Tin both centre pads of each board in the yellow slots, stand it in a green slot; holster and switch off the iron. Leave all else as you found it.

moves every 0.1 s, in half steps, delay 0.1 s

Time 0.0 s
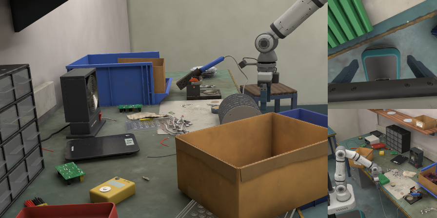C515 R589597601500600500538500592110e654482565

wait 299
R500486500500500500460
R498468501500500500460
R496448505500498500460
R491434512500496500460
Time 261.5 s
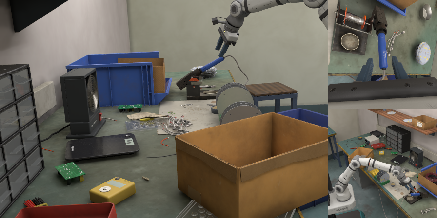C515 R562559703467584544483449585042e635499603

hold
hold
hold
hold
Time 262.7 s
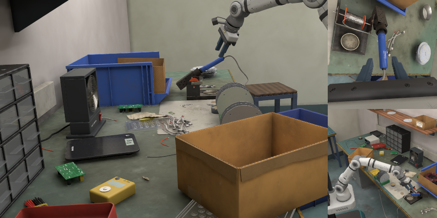C515 R562560704466584544483449585042e635499603

R483540521
R483544523
R483542523
R485536519
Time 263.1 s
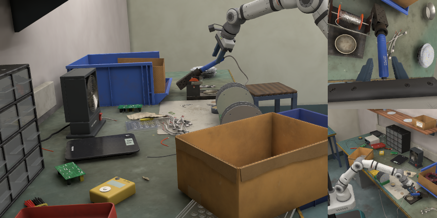C515 R558570709467584543483449585042e630505610

R488528514
R493520511
R495516509
hold
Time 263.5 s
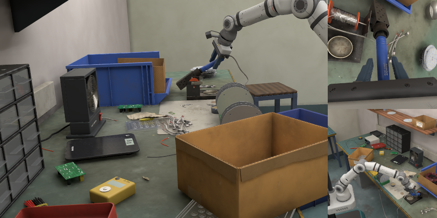C515 R556575712467584544483449585042e628508612

hold
R502500499500500500460
R500500500500500500460
R500500500500500500460
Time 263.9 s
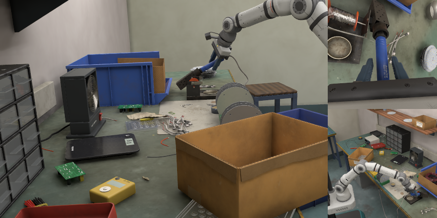C515 R556576712467584544483449585040e628509613

R500500500500500500465
hold
hold
hold
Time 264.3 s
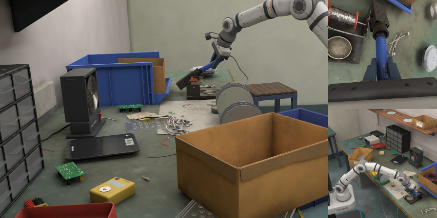C515 R556576712467584544483449585022e628509613

hold
hold
hold
hold
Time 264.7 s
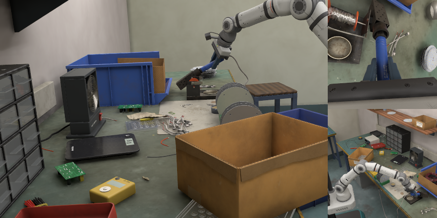C515 R556576712466584544483449585022e628509613

R512494499
R525486496
R539478495
R546472495
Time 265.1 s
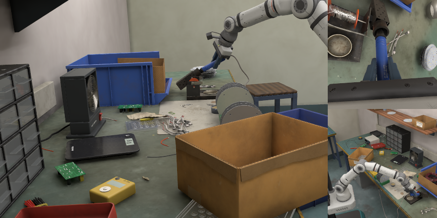C515 R559574712466583544484449585022e631506611

R559466492
R574458491
R578456490
R571462491
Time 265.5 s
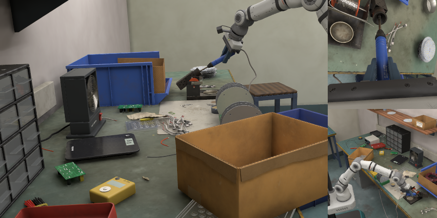C515 R570568710466583544484449584022e638500607

R554472494
R536480495
R519490498
hold
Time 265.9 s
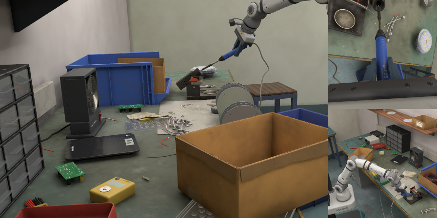C515 R583562709466583544484449585022e645495602

hold
hold
R500498500
R500498500
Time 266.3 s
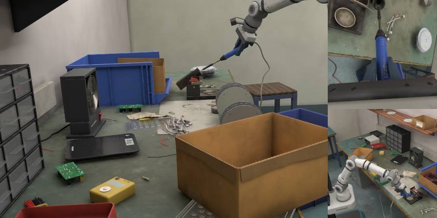C515 R583562709467584544484449585022e645495602

hold
hold
hold
hold
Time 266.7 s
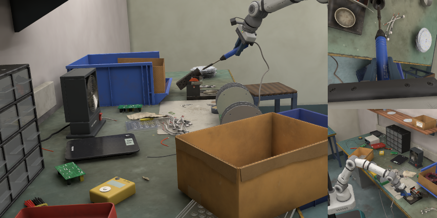C515 R583561709467584544484449585022e645495602

hold
hold
R499500486
R498504468
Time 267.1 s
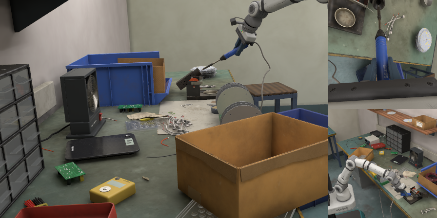C515 R583561709467584544484449585022e645495602

R495504448
R494508434
R493508432
R492510438
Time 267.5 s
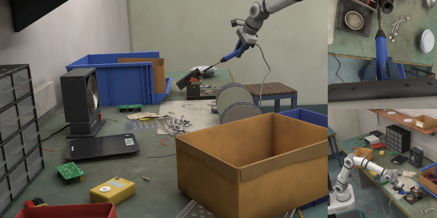C515 R582563697466583544484449584022e647490593

R490514457
R489518476
R493518491
R498514494
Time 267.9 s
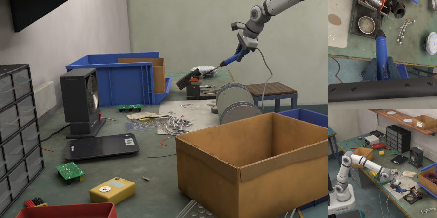C515 R580566689467583544484449584022e648489589

R500508497
R502504496
R502502496
R502500496
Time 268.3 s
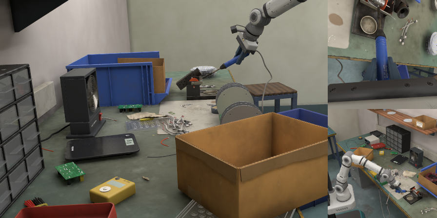C515 R580568688466583544484449585022e648489589

R499500496
R499500496
R501500494
R501500494
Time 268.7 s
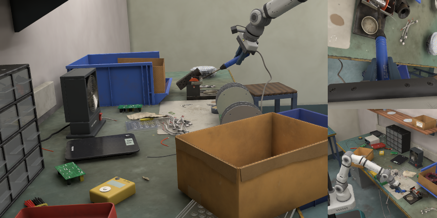C515 R580569687466583544484449584022e648488589

hold
R499498496
hold
R501498494
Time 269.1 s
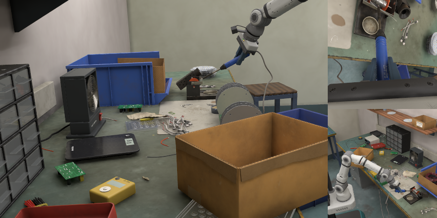C515 R580569686466583544484449585022e648488588

R501500494
hold
R499500496
R499500496
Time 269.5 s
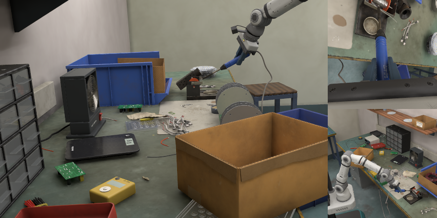C515 R580569686466583544484449584022e648488587

R501498494
R501498494
hold
R499500496
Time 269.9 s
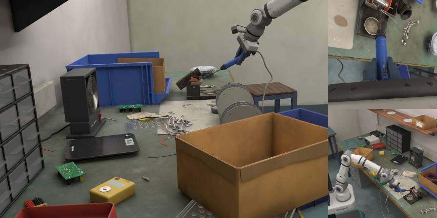C515 R580568685466583544484449585022e648488587

hold
hold
hold
hold
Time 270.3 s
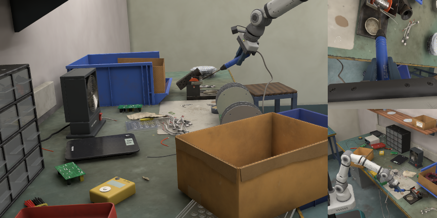C515 R579569684466583544484449584022e648488587

hold
hold
R500488497
R502478493
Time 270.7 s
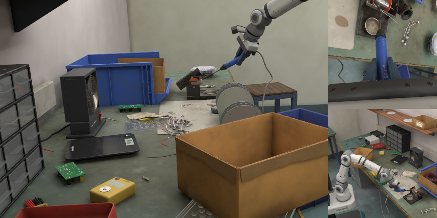C515 R579568684466583544484449585022e649487586

R512466483500498500500
R525462473
R539460462496494498500
R545462457491486495500
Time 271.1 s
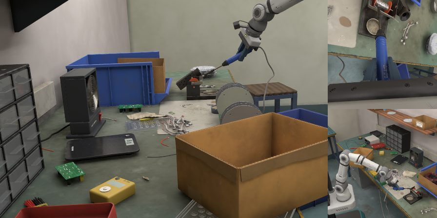C515 R583561680466584543483449584022e654485580

R549468455487480493500
R547472453483478491500
R547476453481476492500
R546478455481476492500
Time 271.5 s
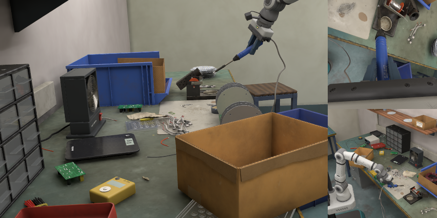C515 R592556671465588531470458586022e658483575

R545480453483476491500
R540482451483476491500
R535486447483476491500
R531488446484478492500
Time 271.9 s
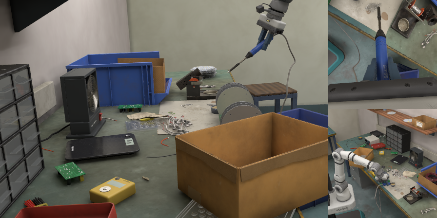C515 R602551659467594511450473582022e662482570

R525490438485478491500
R519494433485480491500
R512498427487482493500
R508500423488484494500
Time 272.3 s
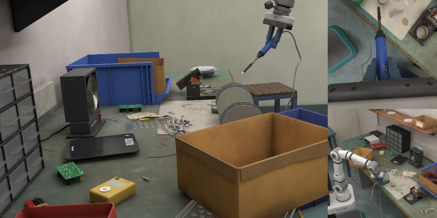C515 R607549648472596498438483577022e664481566

R501502416489486496500
R494506411489488496500
R489508407492488496500
R486508407493490498500
